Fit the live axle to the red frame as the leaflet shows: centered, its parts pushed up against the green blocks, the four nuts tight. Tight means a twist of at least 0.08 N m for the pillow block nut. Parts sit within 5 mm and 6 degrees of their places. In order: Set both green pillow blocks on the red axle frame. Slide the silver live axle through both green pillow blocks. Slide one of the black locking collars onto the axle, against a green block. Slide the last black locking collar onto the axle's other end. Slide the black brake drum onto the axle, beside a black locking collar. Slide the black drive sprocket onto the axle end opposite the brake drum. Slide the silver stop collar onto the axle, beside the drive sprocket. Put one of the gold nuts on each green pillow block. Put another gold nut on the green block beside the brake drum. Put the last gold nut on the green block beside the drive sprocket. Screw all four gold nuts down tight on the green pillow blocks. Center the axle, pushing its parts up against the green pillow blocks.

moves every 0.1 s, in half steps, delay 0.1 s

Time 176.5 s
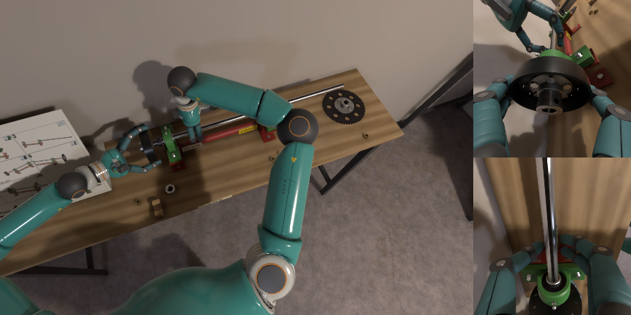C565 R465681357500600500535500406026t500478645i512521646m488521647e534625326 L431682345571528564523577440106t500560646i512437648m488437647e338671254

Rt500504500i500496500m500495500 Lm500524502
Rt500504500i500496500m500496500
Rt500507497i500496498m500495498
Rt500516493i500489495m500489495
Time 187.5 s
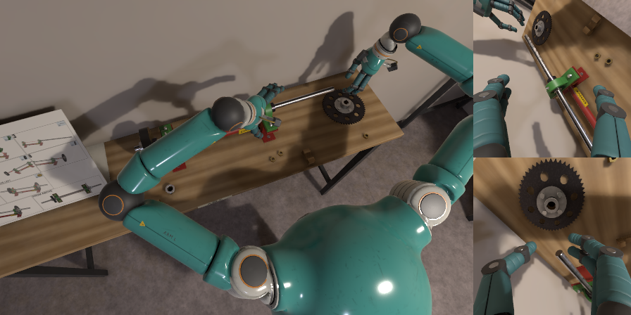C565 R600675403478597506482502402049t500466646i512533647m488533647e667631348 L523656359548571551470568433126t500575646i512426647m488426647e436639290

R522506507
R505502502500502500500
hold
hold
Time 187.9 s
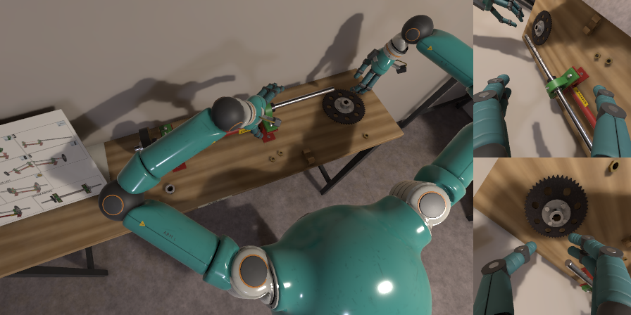C565 R606676405475597506475500403049t500466646i512533647m488533647e670633346 L522656360548571551470568433126t500575646i512426647m488426647e436638290

hold
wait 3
R498500501
hold
hold
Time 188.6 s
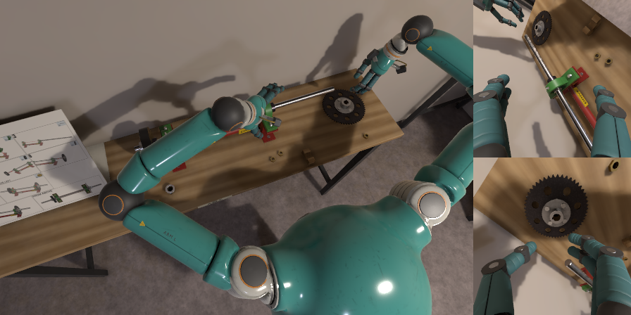C565 R606676405475597506475500403049t500466646i512533647m488533647e670632346 L522656359548571551470568433126t500575646i512426647m488426647e436638290

hold
R502526495500508500500
R502554487500514500500
R503574485500518500500
R503580485500518500500
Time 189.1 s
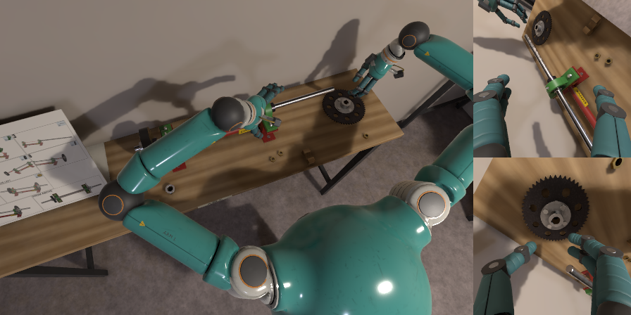C565 R606682404475597508470500405049t500466646i512533647m488533647e672634345 L522656359548571551470568433126t500575646i512426647m488426647e436638290

R501574488500512500500
R502558495
R502542499
R500530500
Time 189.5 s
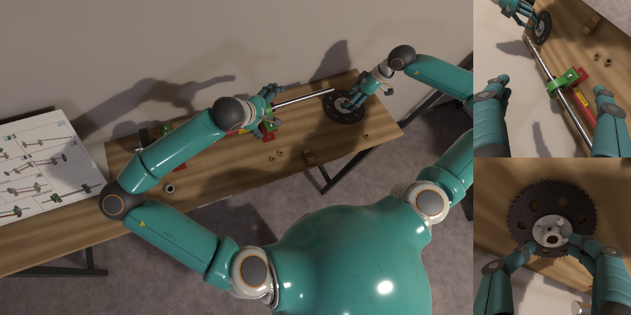C565 R607698402476597510462500408049t500466646i512533647m488533647e674637343 L522656360548571551470568433126t500575646i512426647m488426647e436638290

R499516498500500500500
R500506500
hold
hold
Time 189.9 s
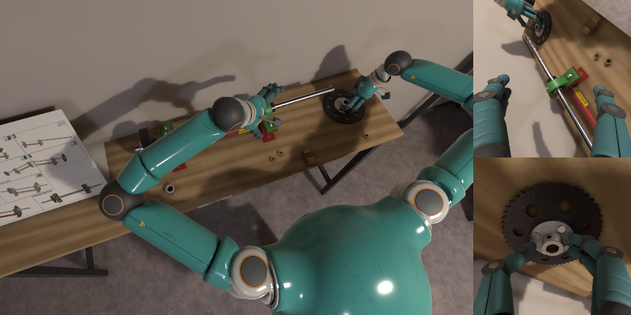C565 R606701401476597510462500408049t500466646i512533646m488533647e674638343 L522656359548571551470568433126t500575646i512426647m488426647e436638290

Rt500506500i500496501m500495500
hold
Rm500494500
Rt500506500i500495500m500494500
Rt500506500i500495500m500494500
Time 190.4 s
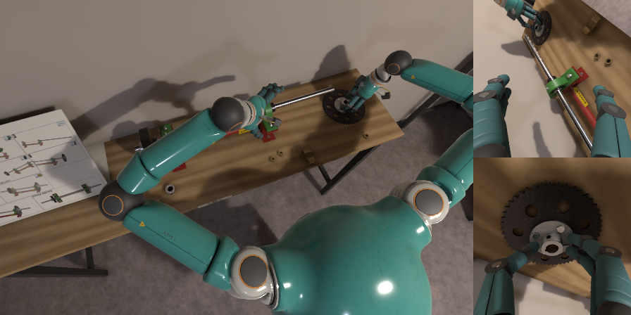C565 R606701401476597509462500408041t500472646i512531647m488528647e674638343 L522656359548571551470568433126t500575646i512426647m488426647e436638290

Rt500506500i500495500m500494500
Rt500501500i500495500m500494500
Ri500495500m500494499
Ri500495500m500499499
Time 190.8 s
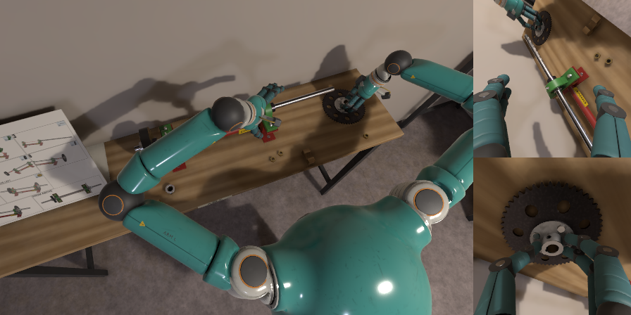C565 R606701401476597510462500408032t500474646i512525646m488522647e674638343 L522656359548571551470568433126t500575646i512426647m488426647e436638290

Ri500495500
Rt500501499
Ri500496500
Ri500496500
hold
Ri500496501
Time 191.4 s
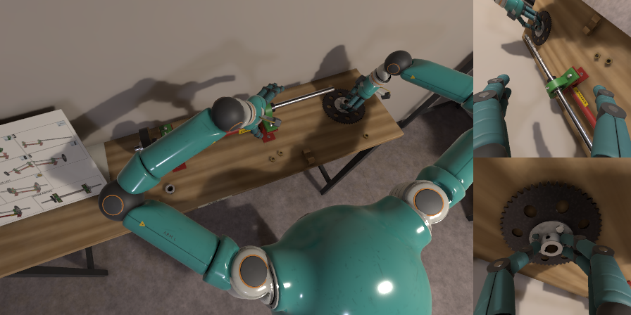C565 R606701401476597510462500408030t500474646i512520646m488522646e674638343 L522656359548571551470568433126t500575646i512426647m488426647e436638290

Rt500507498i500497499m500496499
Rt500519493i500488496m500487496
Rt500530487i500480492m500478492
Rt500532485i500478491m500476491
Ri500478491m500476490
Rt500531485
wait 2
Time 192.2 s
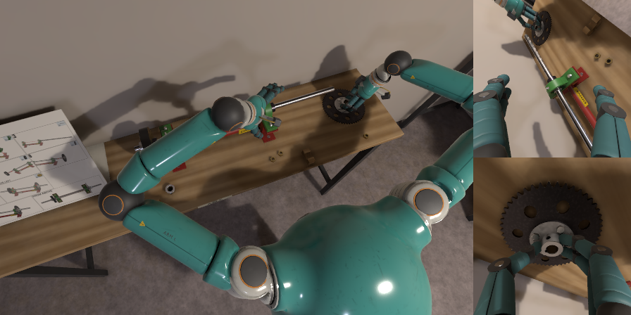C565 R606701402476597510462500408025t500477645i512518645m488520646e674638343 L522656359548571551470568433126t500575646i512426647m488426647e436638290

R505478502 L504498507484480490500t500491500i500508500m500509500
R514458506 L506498512467460479500t500488500i500512500m500512500
R530448514t500527487i500480492m500477491 L507496514458450477500t500489500i500511500
R544448515t500530485i500478491m500475489 L506496512458448477500t500491499i500511499m500510499
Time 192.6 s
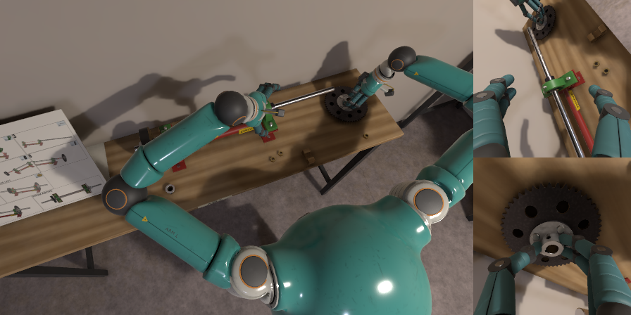C565 R609696402476597509462500408025t500477645i512518645m488521646e675637343 L523656361546575549490559420113t500566646i512436647m488436647e438637292

R546452519 L506496512461448477500t500493499i500511499m500510499
R537458519501502502500 L506496515464448478500t500494500i500511500m500511500
R521470514497510508500 L506496515465446480500t500494500i500512500m500512500
R509480509492518515500 L505496513463444481500t500493500i500513500m500512500e525474518
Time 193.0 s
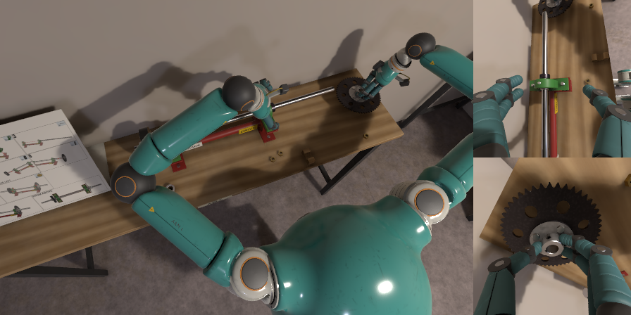C565 R617688406475596510461499408025t500477645i512518645m488521646e677637340 L524655364540581543531532411093t500558646i512448646m488447647e443634298

R505488504488522520500 L506496512463444481500t500492500i500512500m500512500
R504490503484526522500 L507496514466444482500t500492500i500510500m500511500
R502490504483528523500 L507498514468442485500t500492500i500505500m500505500
R502492504483526523500 L506496512469440484500t500491500i500504500m500505500
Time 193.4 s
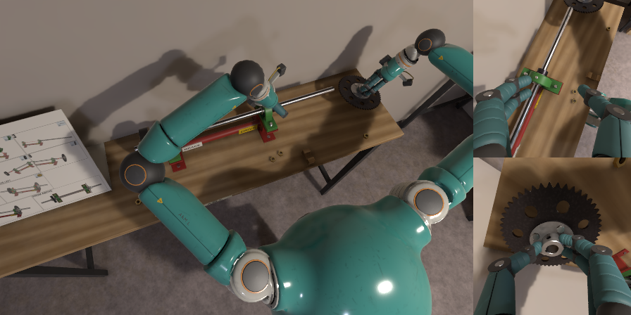C565 R618686407463593506446483417025t500477645i512518645m488521646e677637339 L526654367535586537569503427071t500549646i512461647m488461647e449629302

R502492504483526523500 L506496512469440484500t500491500
R500490504482526521500 L506496515470440486500t500502500i500501500m500501500
R499490503480524522500 L506496515471440488500t500493499i500508499m500508499e532474515
R499492503480524522500 L506496512472438490500t500497500i500501500m500501500
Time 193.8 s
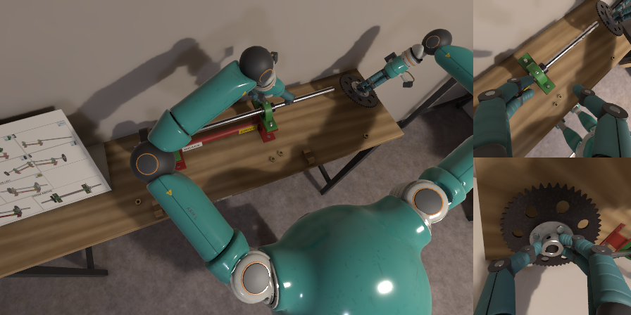C565 R617685408449586502436463432025t500477645i512518645m488521646e678638339 L527654370529591531592482466062t500543646i512464647m488463647e455625306

R499492503479524520500 L506496512472438490500t500491499i500505499m500505499
R499492503477522521500 L507498514473438492500t500498500i500497500m500497500
R497492504475522522500 L506498515476436492500
R497492504475522522500 L507496514477436494500i500497501
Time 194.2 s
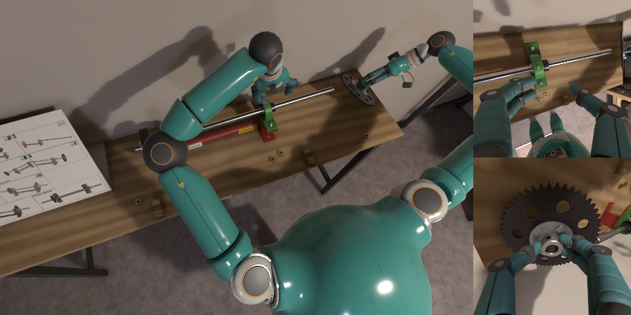C565 R616684409437577497433443452025t500477645i512518645m488521646e678639339 L528653373522595524595474515053t500536645i512467646m488466646e462620310

R496492502474520520500 L507496514477436494500
R495492503474520520500 L506496515479436495500
R495494503474520520500 L505496513480434497500e540480508
R496494502472518519500e493498508 L505496513481434499500
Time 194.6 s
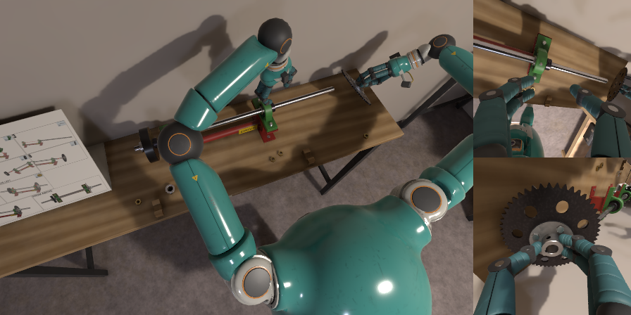C565 R615683410425566494437427475025t500477645i512518645m488521646e678640340 L529653377516597517576476561055t500537645i512464647m488464646e470617313

R496494502470516520500 L507496514481434499500
R495490503472516519500 L507498514482434500500
R494496501469516518500 L507500514483434502500
R494494501470514520500 L507496514486434503500
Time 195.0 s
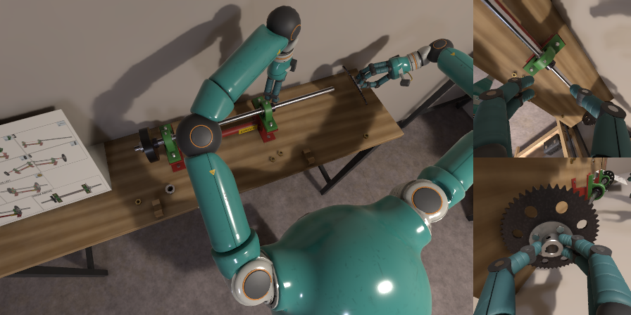C565 R614682410417554491445416499025t500477645i512517645m488520646e676640342 L531652379510599510537487592055t500537645i512464647m488464646e480614316

R494494501470512520500 L507496514486432503500
R494494501467512519500 L506496515487432505500
R494496501467512519500 L506498515488432506500
R493496499467510519500 L506498512490438507500
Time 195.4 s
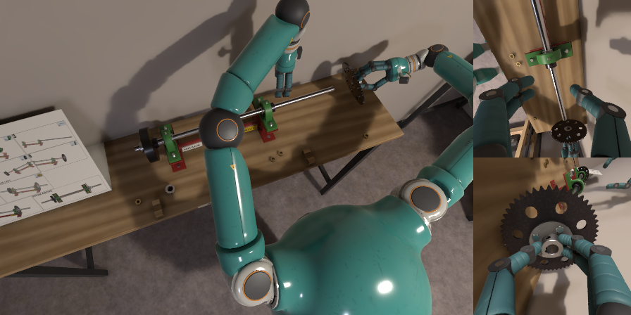C565 R612682410408538488460413528024t500477645i512517645m488520646e675642345 L532651383503600502481499598055t500537645i512464647m488464646e495614320

R491496500467508519500 L504498507496462505500
R491496500466508518500 L501498502499486503500
R493496499466506518500
R488496499469506518500
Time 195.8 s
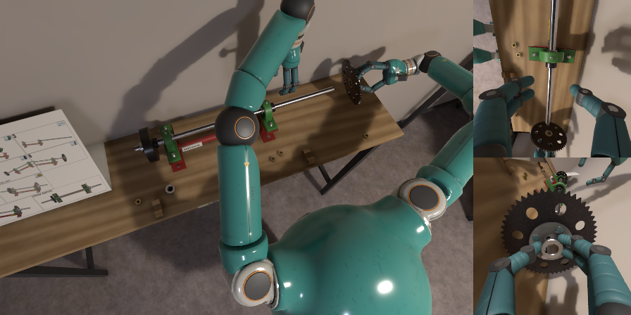C565 R610681411404525486471418549024t500477645i512516645m488520646e673644347 L532651384500600500464500593055t500537645i512464647m488464646e499614320

R478496496480504513500
R464496492489502506500
R453496488
R455500487e497490499
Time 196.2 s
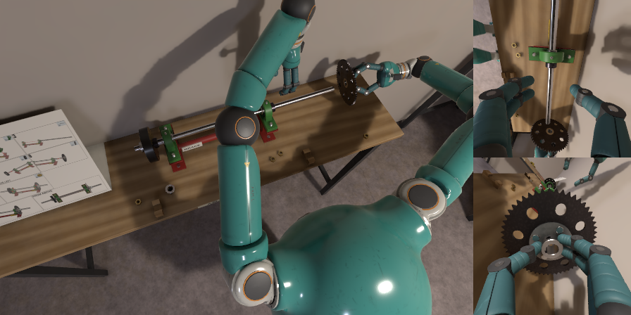C565 R604681409403517485478424560024t500477645i512516645m488520646e672645348 L532651384500600500465500594055t500537645i512464647m488464646e499614320

R472500490t500530486i500481491m500474488
hold
hold
hold
